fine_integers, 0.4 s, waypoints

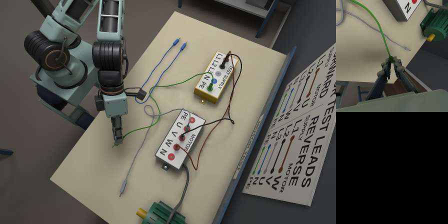R 390 -125 94, 18 -54 -82, 76 -45 46, 11. Base. Camera 631 -142 700, -21 28 -94, 86 50 -5
38992,-12476,9394,22675,11503,-1214,1077,0,0,0

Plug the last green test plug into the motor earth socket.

46318,-4540,11848,23956,8168,5184,0,5,-5,-1
